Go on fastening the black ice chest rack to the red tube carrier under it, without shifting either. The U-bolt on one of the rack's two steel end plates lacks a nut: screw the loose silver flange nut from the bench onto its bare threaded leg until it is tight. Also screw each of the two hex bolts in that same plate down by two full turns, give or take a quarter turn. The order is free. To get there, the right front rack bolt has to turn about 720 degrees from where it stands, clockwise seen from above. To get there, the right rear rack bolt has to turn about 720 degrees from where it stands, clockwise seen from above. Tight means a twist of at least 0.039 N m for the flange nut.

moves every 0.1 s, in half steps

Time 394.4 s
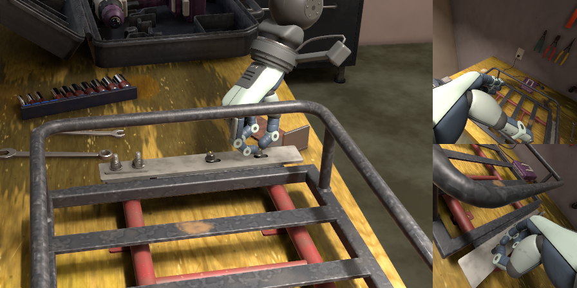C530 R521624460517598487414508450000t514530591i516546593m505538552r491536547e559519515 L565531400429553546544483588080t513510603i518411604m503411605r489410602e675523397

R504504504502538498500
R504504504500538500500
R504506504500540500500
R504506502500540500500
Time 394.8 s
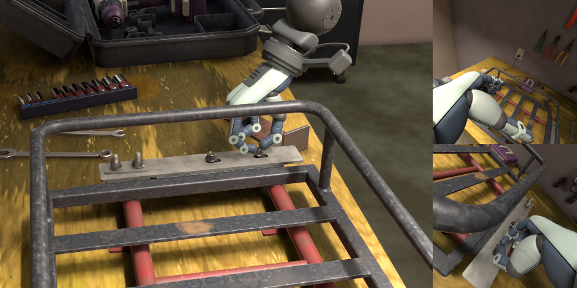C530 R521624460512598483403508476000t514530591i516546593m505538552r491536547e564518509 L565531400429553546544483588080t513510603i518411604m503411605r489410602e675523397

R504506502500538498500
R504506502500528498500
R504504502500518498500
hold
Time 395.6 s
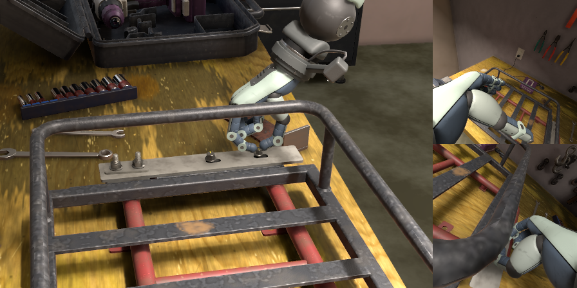C530 R521624460508598481400508499000t514530591i516546593m505538552r491536547e567519504 L565531400429553546544483588080t513510603i518411604m503411605r489410602e675523397

R502502502t507519487i504481484
Rt502507497i501492496
R502500504t500499500i500501500
hold
Rt500499500
R502500502t500498500i500502500
Rt500496500i500504500
R500500502500498500500t500494500i499509499m500499503r500499502
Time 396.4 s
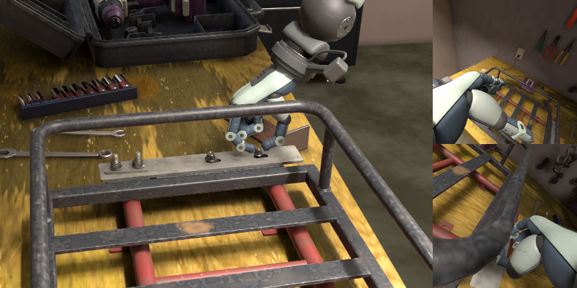C530 R522624460509598481400508499004t514527591i516550593m505537552r491536547e567519504 L565531400429553546544483588080t513510603i518411604m503411605r489410602e675523397

R500498502500486500500m500500505r500499504
R500498502498472500500i499504499m500500506r500499504
R498498502498456500500t500499500m500500505r500499505
R498498500500444500500m500500505r500499504
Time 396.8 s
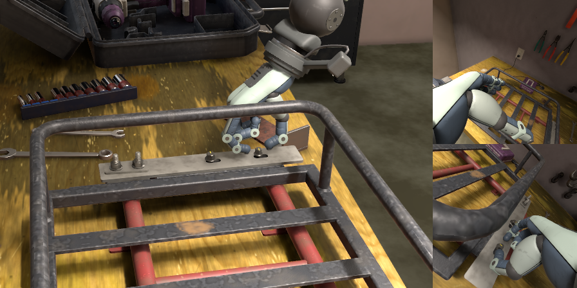C530 R521624460513598484404509473010t514524591i515555592m505537559r492535552e564518508 L565531400429553546544483588080t513510603i518411604m503411605r489410602e675523397

R498498500500438500500r500499504
R500500500500432500500m500500502
R500500500498430500500
R500498500498430500500
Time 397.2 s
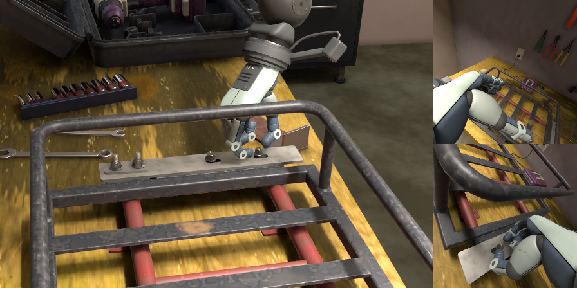C530 R522624460520598492430509430010t514523591i515555592m505537562r492534555e556520518 L565531400429553546544483588080t513510603i518411604m503411605r489410602e675523397

R500498500500430500500
R502500500500432502500
R502500500500438502500
R502498500500448500500
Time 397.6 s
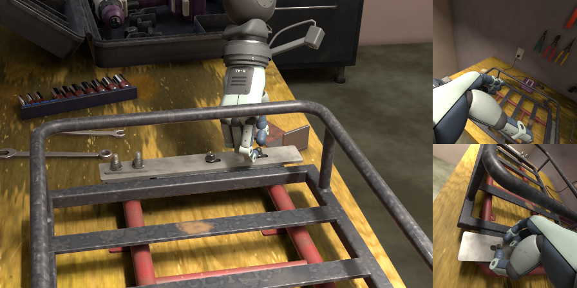C530 R522624460521598502466509406010t514523591i515555592m505537562r492534555e550525521 L565531400429553546544483588080t513510603i518411604m503411605r489410602e675523397

R502498500500460500500
R502500502500474500500
R502500502500488500500
hold
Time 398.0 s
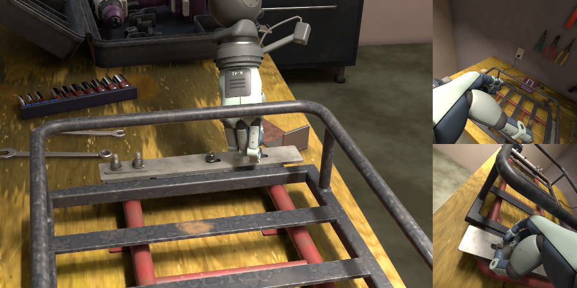C530 R522624460520598506488509401010t514523591i515555592m505537562r492534555e548528520 L565531400429553546544483588080t513510603i518411604m503411605r489410602e675523397

hold
R500498502500506500500t500503500i500497500
R500498504500510500500t500505500i500495500
R502498504498508500500
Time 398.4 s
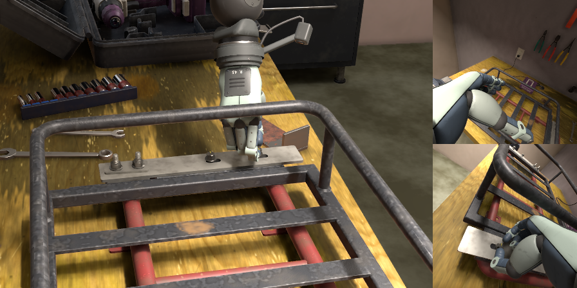C530 R521624460520598505483509402005t514527591i515552592m505537562r492534555e548528520 L565531400429553546544483588080t513510603i518411604m503411605r489410602e675523397

R502500502i501495500
Ri501495500
Rt500501500i500495500
Rt500502500i500495500
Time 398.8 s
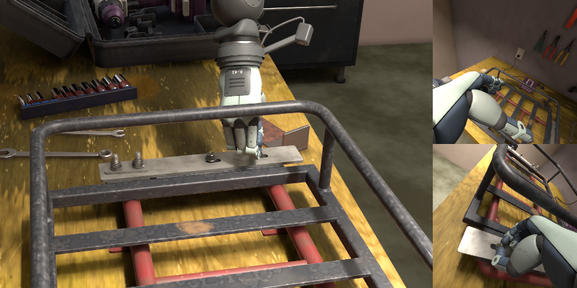C530 R521624460520598505482508402000t514529591i515546592m506537562r492534555e548528521 L565531400429553546544483588080t513510603i518411604m503411605r489410602e675523397

Rt500504500i500495500
Rt500499500i500499500
Rt501504498i501496497r500500499
R502500504500508500500t501506497i501494496m500500499
R502500504500516500500m500500498r500500498
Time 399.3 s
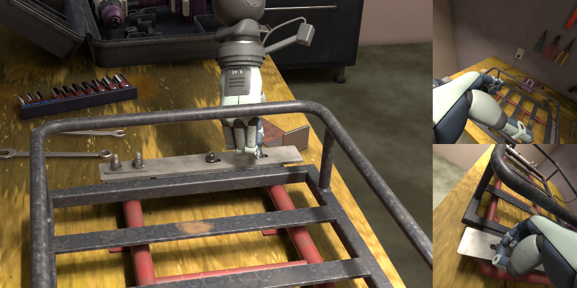C530 R521624460521598504480508402000t514530591i516546592m506537562r492534555e548527521 L565532400429553546544483588080t513510603i518411604m503411605r489410602e675523397

R504498504500518500500i501493497
R504498504500516500500t501506497i501493496m500500498r500500498
R504500504500510500500t502507497i502492496
Rt502508496i502491495
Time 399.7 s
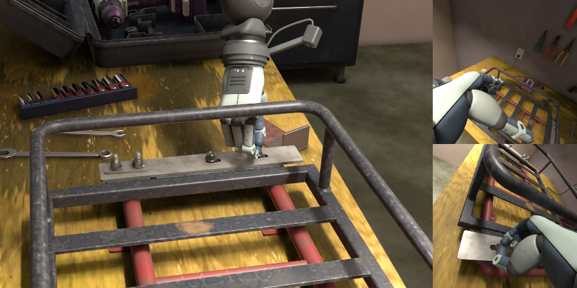C530 R521624460521598502469508405000t514530591i516546593m506537559r492534553e549526521 L565532400429553546544483588080t513510603i518411604m503411605r489410602e675523397

hold
R504500502t501508496i500490494m500500499
Rt501509495i499489493r500501499
hold
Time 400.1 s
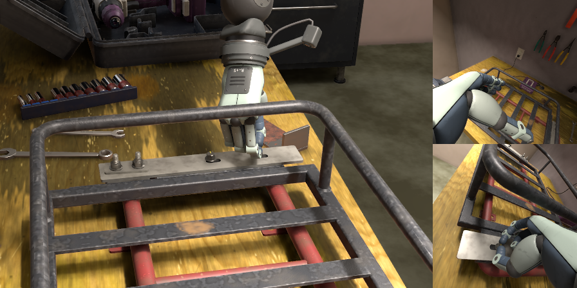C530 R521624460521598502469508405000t514530591i518546593m506537558r492534552e549526521 L565531400429553546544483588080t513510603i518411604m503411605r489410602e675523397

Rt502511494i500488492m500500499
hold
Rt503512494i501487491r500500499
hold
Rt504513492i503486490m500500499
hold
Rt504514492i503485490
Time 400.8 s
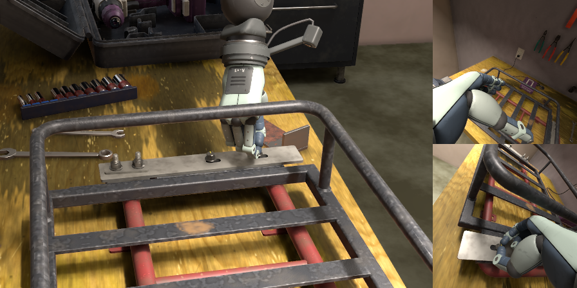C530 R521624460521598502469508405000t513530591i516546593m506537557r492535551e549526521 L565531400429553546544483588080t513510603i518411604m503411605r489410602e675523397

hold
Rt504516491i504484489m500500499r500500499
hold
Rt504517490i504483487
hold
Rt504518489i504482486
hold
Rt505519488i505481485m500500499r500501499
hold
Rt505520487i505480484
hold
Rt505521486i505479483
hold
Rt505522485i505478482m500501499r500500499
hold
Rt506523483i506478480
hold
Rt506524482i506477479m500500499
hold
Rt506525481i506476478r500500499
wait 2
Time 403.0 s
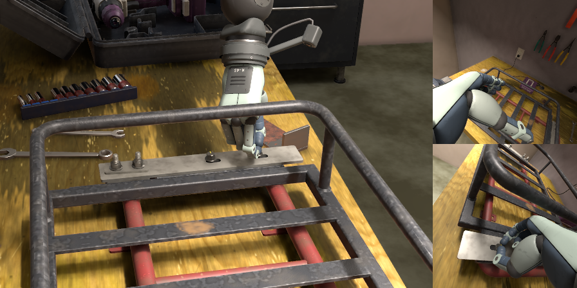C530 R521624460521598502469508405000t514530591i516546593m506538553r492536547e549526521 L565531400429553546544483588080t513510603i518411604m503411605r489410602e675523397

R504502502500504500500
R504502502500508500500
R504504502500510500500
R504504502500510500500
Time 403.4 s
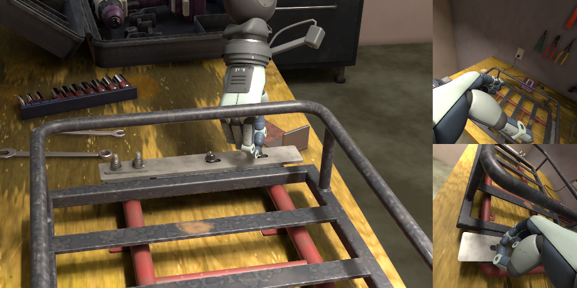C530 R521624460521598500464508407000t513530591i516546593m506538553r492536547e550525521 L565531400429553546544483588080t513510603i518411604m503411605r489410602e675523397

R504504504502512500500
R504504504502514500500
R504506504500514500500
R502506504500514500500
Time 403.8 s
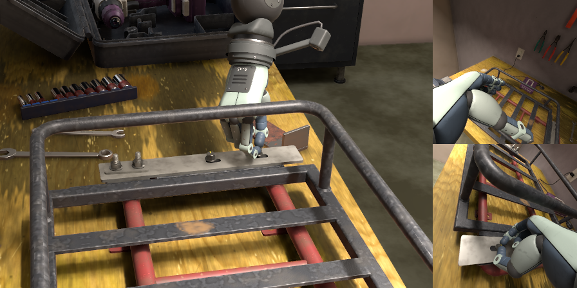C530 R521624460521598499455508411000t513531591i516546593m506538553r492536547e551524521 L565531400429553546544483588080t513510603i518411604m503411605r489410602e675523397

R502506504500514498500
R502506504500514500500i506476477m500500499r500501500
R502506504500514500500
R504506504500516500500
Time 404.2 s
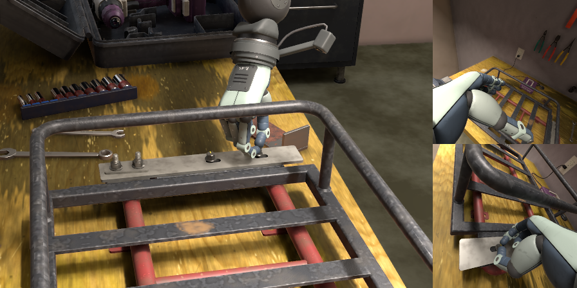C530 R521624460520598497448508415000t512531591i516546593m506538553r492536547e552523521 L565531400429553546544483588080t513510603i518411604m503411605r489410602e675523397

R504506504502518500500
R504504504502516498500
R504504504500510498500
hold
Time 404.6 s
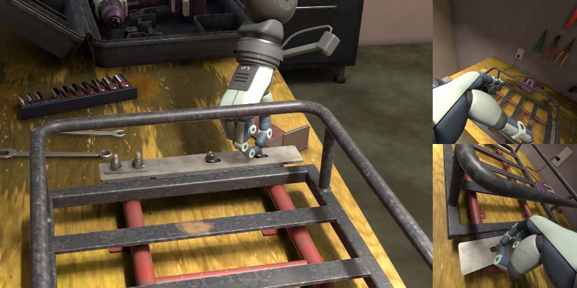C530 R521624460520598495439508421000t512531591i516546593m506538552r492537547e553522520 L565532400429553546544483588080t513510603i518411604m503411605r489410602e675523397

R504506504500502500500
hold
hold
R504506504502512500500
R504506504502522500500
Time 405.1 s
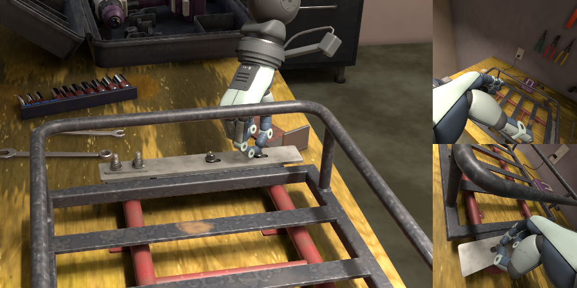C530 R521624460520598494435508425000t512531591i516546593m506538552r492537547e554522520 L565531400429553546544483588080t513510603i518411604m503411605r489410602e675523397

R504506504500528500500
R504506504500530498500
R504506504500534498500
R504506504500538500500t508525481
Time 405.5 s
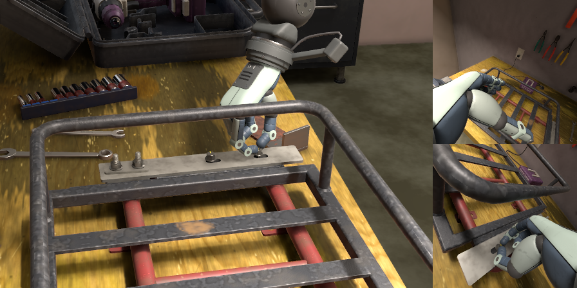C530 R521624460518598489419508442000t512531591i516546593m506538552r492537547e557520517 L565531400429553546544483588080t513510603i518411604m503411605r489410602e675523397

R504506504502540500500
R504506502502540498500
R504506502500540498500
R504506502500540500500
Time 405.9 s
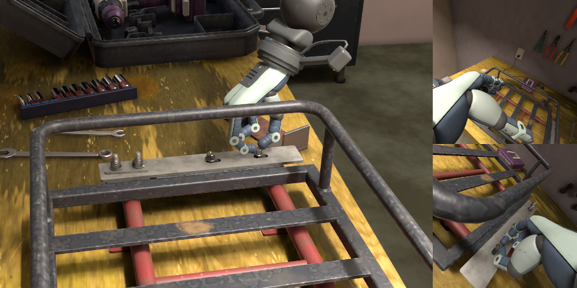C530 R521624460514598484406509468000t513530591i516546593m506538552r492537547e561519512 L565531400429553546544483588080t513510603i518411604m503411605r489410602e675523397

R506506502500540500500
R506506502500538500500 L500500502
R504506502500534498500
R504506502500528498500
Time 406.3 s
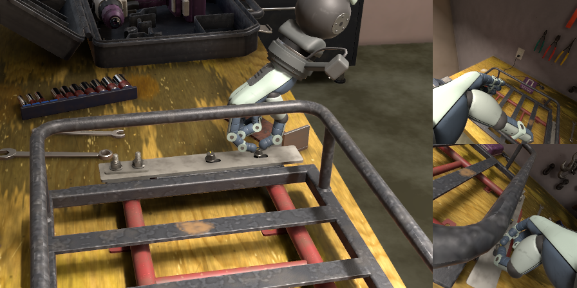C530 R521624460510598481401508493000t513531591i516546593m506538552r492537547e565519506 L565532400429553546544483588080t513510603i518411604m503411605r489410602e675523397

R504506500500518500500
hold
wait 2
R502504502t505514492i503486490
R502502502t500501500i500499500
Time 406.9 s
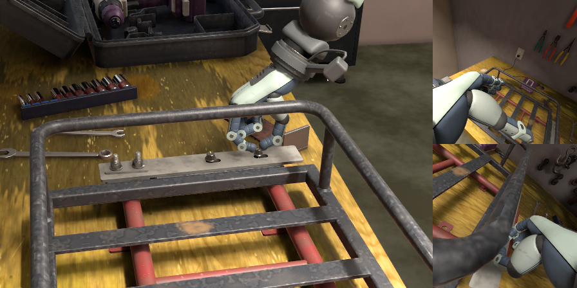C530 R521624460508598481400508498000t513530591i516546593m506538552r492537547e567519504 L565532400429553546544483588080t513510603i518411604m503411605r489410602e675523397

Rt500499500i500501500
R502502502t500499500
Rt500498500i500502500
Rt500498500i500502500
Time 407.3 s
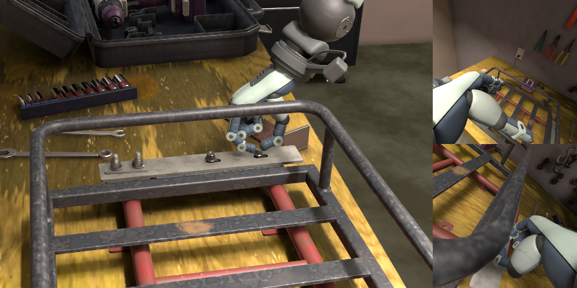C530 R521624460509598481400508498000t513530591i516547593m506538552r492537547e567519504 L565532400429553546544483588080t513510603i518411604m503411605r489410602e675523397

Rt500494500i499506500m500500501
R500498502500498500500t501493500i499509499m500499504r500499504
R500498502500486500500t501496500i499506499m500499505
R500498502500472500500t501499500m500500505r500499504
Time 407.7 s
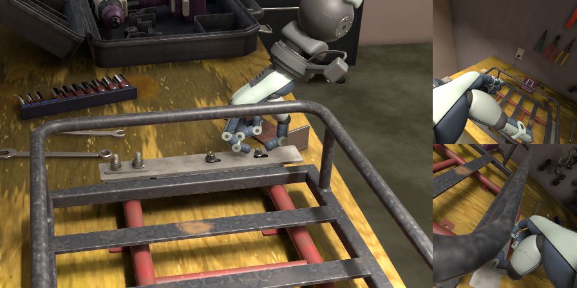C530 R521624460510598482401509494010t513523591i515555592m506537556r492536550e566519505 L565532400429553546544483588080t513510603i518411604m503411605r489410602e675523397

R498498502500458500500m500500505r500499504
R498498502498444500500t501500500m499500505r500499504
R498498500498436500500t501500500r500499503
R500498500500432500500m500500502r500499502
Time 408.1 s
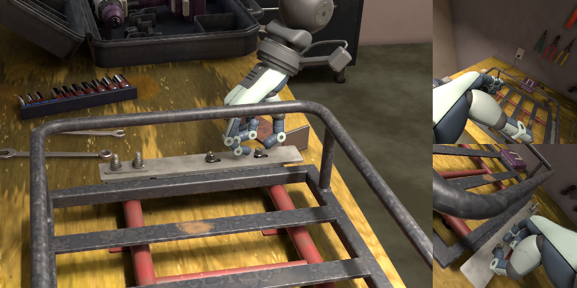C530 R521624460516598487411509456010t514524591i515555592m505537562r492534554e560519513 L565532400429553546544483588080t513510603i518411604m503411605r489410602e675523397

R500498500500432500500
R500500500498432500500
R502500500498430500500
R502498500500432500500
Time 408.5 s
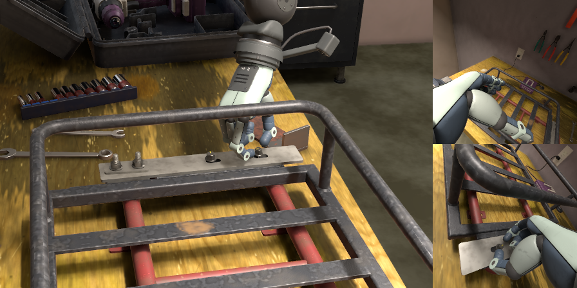C530 R522624460521598496445509417010t514524591i515555592m505537562r492534555e552523521 L565532400429553546544483588080t513510603i518411604m503411605r489410602e675523397

R500498500500438502500
R502500498500446502500
R502500500500460500500
R502498502500474500500
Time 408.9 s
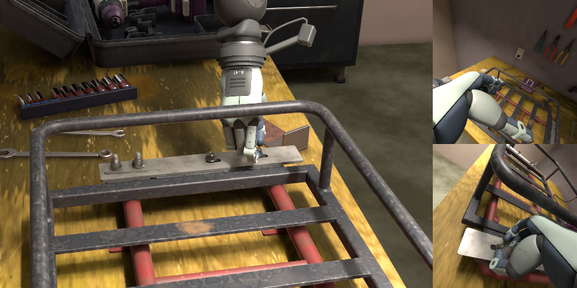C530 R521624459520598505482509402010t514524591i515555592m505537562r492534555e548527521 L565532400429553546544483588080t513510603i518411604m503411605r489410602e675523397

R502498502500488500500
hold
hold
R502500502t500503500i500496500
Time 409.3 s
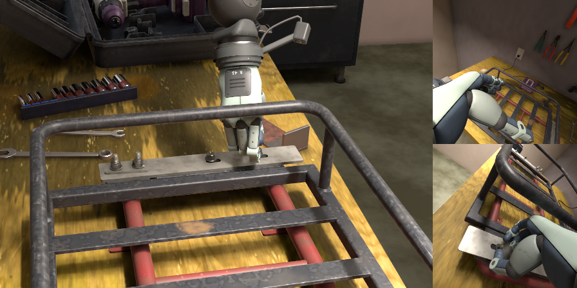C530 R522624460520598506487509401010t514524591i515555592m505537562r492534555e548528520 L565532400429553546544483588080t513510603i518411604m503411605r489410602e675523397

R500500502500502500500t500505500i500495500
Ri501495500
R500500502500502500500i501495500
Ri501495500
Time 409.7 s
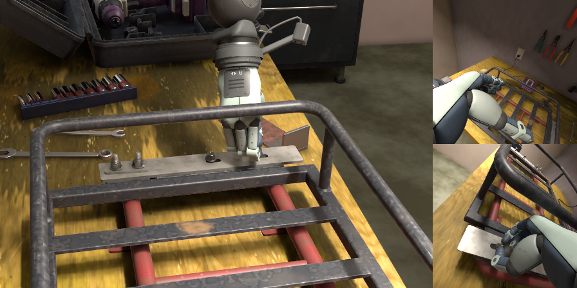C530 R521624460520598506486509401002t515528591i516549592m506537562r492534555e548528520 L565532400429553546544483588080t513510603i518411604m503411605r489410602e675523397

Rt500501500i500495500
Rt500497500i500495500
Rt501503498i501496497
Rm500500499r500500499
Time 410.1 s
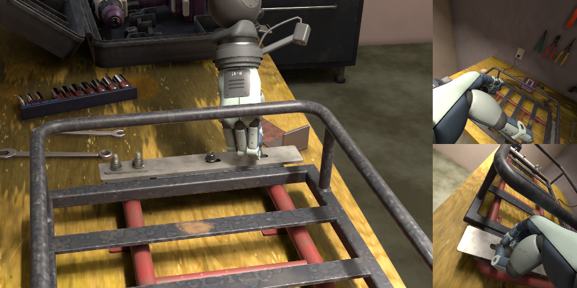C530 R521624459520598506486509401000t515528590i516545592m506537562r492534555e548528520 L565532400429553546544483588080t513510603i518411604m503411605r489410602e675523397

R504500504498502500500t500506498i501495497m500500498r500500498
R504498504498508500500i501494497
R504498504500514500500t500506498m500500498r500501498
R504498504500518500500t501506497i501492496m500500498
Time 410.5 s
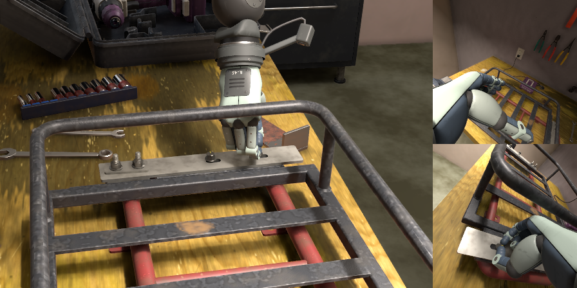C530 R521624460521598504479509403000t514530590i516546592m506537560r492534553e548527521 L565532400429553546544483588080t513510603i518411604m503411605r489410602e675523397

R504498504500516500500t501507497
R502498504500510500500t502507496i502491495r500500499
hold
Rt502509496i502490494m500500499
hold
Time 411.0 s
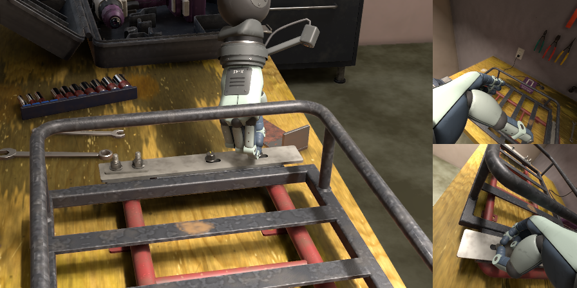C530 R521624460521598503472508404000t514530591i516546592m506537558r492535552e549526521 L565532400429553546544483588080t513510603i518411604m503411605r489410602e675523397

Rt502510495i502489493r500500499
hold
Rt502511494i502488492m500500499
Rt503512493i503487491
hold
Rt503513492i503486490r500500499
hold
Rt503514492i503485489m500500499
hold
Rt503515491i503484488
hold
Rt503516490i504483487m500500499r500501499
hold
Rt503517489i504482486
hold
Rt504518488i505481485
hold
Rt504519487i505480484m500500499r500500499
hold
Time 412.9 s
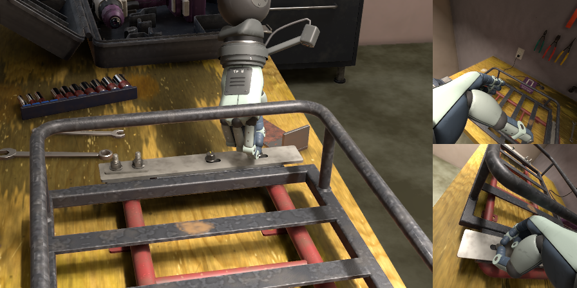C530 R521624460521598503473508404000t514530591i515546593m506537555r492535549e549526521 L565532400429553546544483588080t513510603i518411604m503411605r489410602e675523397

Rt504520486i505480483
Rt504521485i505479482m500501499
hold
Rt505522484i506478481
hold
Rt505523483i506478479r500501499
hold
Rt505524482i506477478m500500499
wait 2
R504500504500504500500
R504502504500508500500
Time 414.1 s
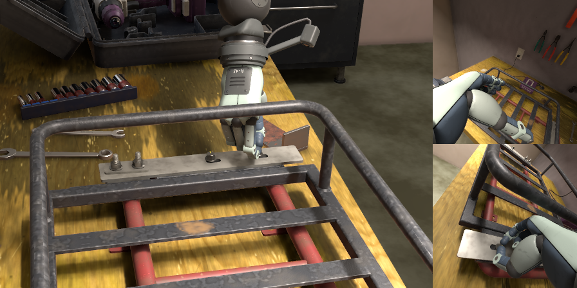C530 R521624460521598502472508404000t514530591i516546593m506538553r492536547e549526521 L565532400429553546544483588080t513510603i518411604m503411605r489410602e675523397

R504502504500510500500
R504504504500510500500
R502504504500512500500
R502504504500514500500
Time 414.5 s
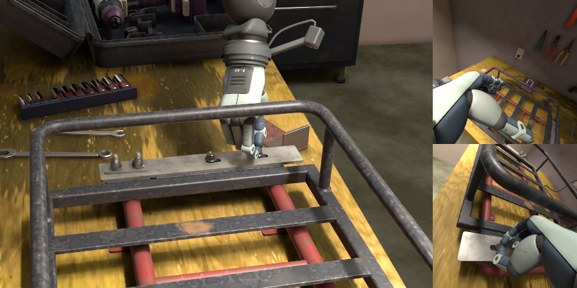C530 R521624460521598500464508407000t514530591i516546593m506538553r492536547e550525521 L565532400429553546544483588080t513510603i518411604m503411605r489410602e675523397

R502504504502514500500
R502504504502514500500
R502504504500514500500
R502504504500514500500
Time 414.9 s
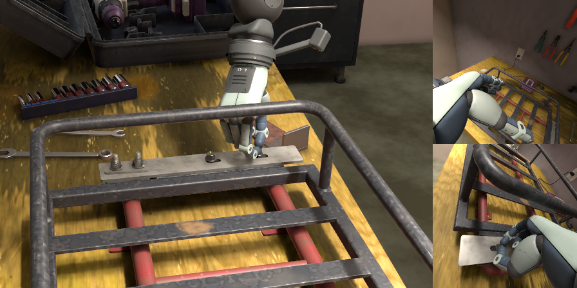C530 R521624460521598499455508411000t513530591i516546593m506538553r492536547e551524521 L565532400429553546544483588080t513510603i518411604m503411605r489410602e675523397

R502504504500514500500
R502504504500514500500
R502504504500516498500
R502504504500518498500
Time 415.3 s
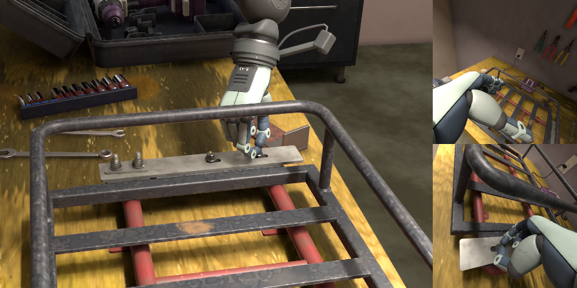C530 R521624460521598496446508416000t512530591i516546593m506538553r492536547e552523521 L565532400429553546544483588080t513510603i518411604m503411605r489410602e675523397

R502504504500512500500
hold
hold
R502504504502512500500
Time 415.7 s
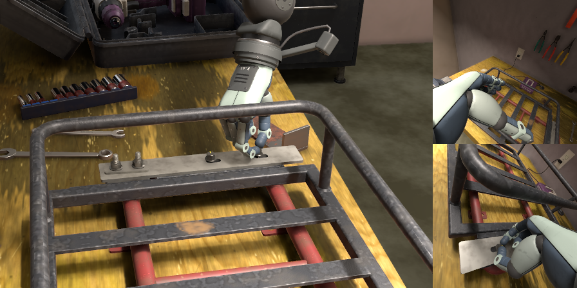C530 R521624460520598495442508419000t512530591i516546593m506538553r492536547e553522521 L565532400429553546544483588080t513510603i518411604m503411605r489410602e675523397

R502504504502522500500
R502504504500528500500
R502504504500530500500t508524482
R502504504500534500500
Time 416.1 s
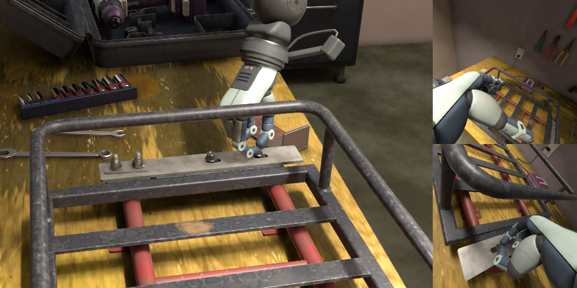C530 R521624460519598492428508431000t512530591i516546593m506538553r492536547e555521518 L565532400429553546544483588080t513510603i518411604m503411605r489410602e675523397

R504504504500538498500
R504504504500540498500
R504504502502540500500
R504504502502540500500
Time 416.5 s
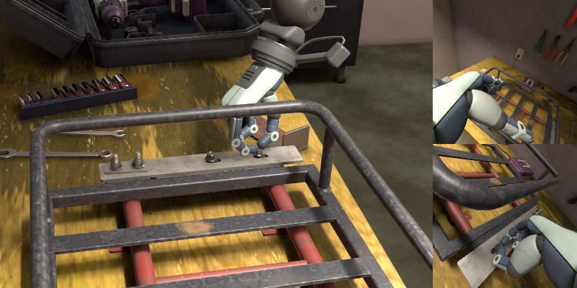C530 R521624460516598487411509454000t513530591i516546593m506538553r492536547e559519514 L565532400429553546544483588080t513510603i518411604m503411605r489410602e675523397

R504506502500540500500
R504506502500538500500
R504506500500538498500
R504506500500540498500
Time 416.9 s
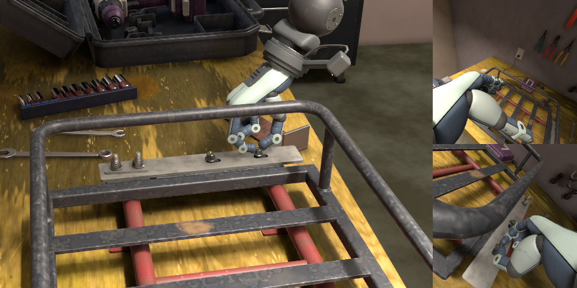C530 R521624460512598483402508481000t513530591i516546593m506538553r492536547e564519508 L565532400429553546544483588080t513510603i518411604m503411605r489410602e675523397

R504506500500536500500
R504506500500522500500
hold
hold
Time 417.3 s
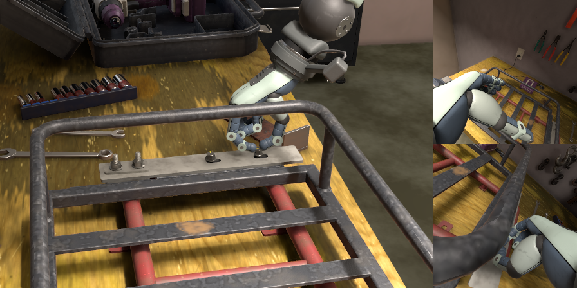C530 R521624461508598481400508498000t513530591i516546593m506538553r492536547e566519504 L565532400429553546544483588080t513510603i518411604m503411605r489410602e675523397

R502504500t506519487i504481485
R502502502t502507496i501493496
Rt500499500i500501500
hold
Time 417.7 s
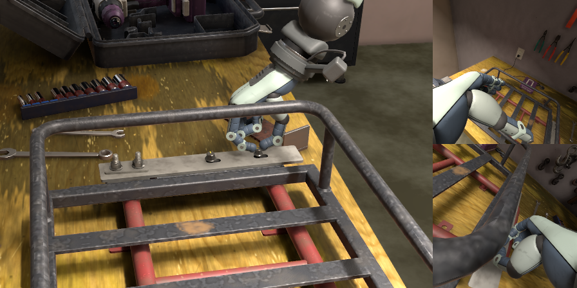C530 R521624461509598481400508498000t513530591i516546593m506538553r492536547e566519504 L565532400429553546544483588080t513510603i518411604m503411605r489410602e675523397

Rt500499500
Rt500498500i500502500
R500500502t500496500i499504500
R500500502500498500500t501493500i499509500m500499503r500499502
R500498502500488500500t501495500m500500505r500499504
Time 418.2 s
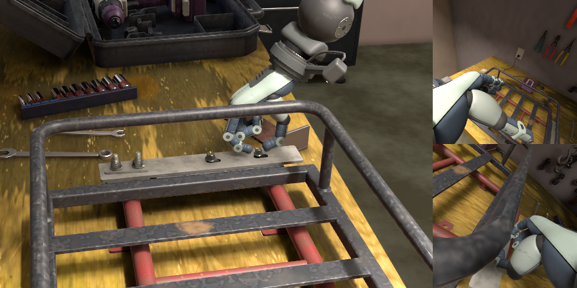C530 R521624460509598482400509498006t513526590i515551592m506538553r492536548e566519504 L565532400429553546544483588080t513510603i518411604m503411605r489410602e675523397

R500498502498474500500t501498500m500500505r500499504
R500498502498456500500i500501499m499500505r500499505
R500498502500444500500m499499504r500499504
R498498500500436500500m500499504r500499503
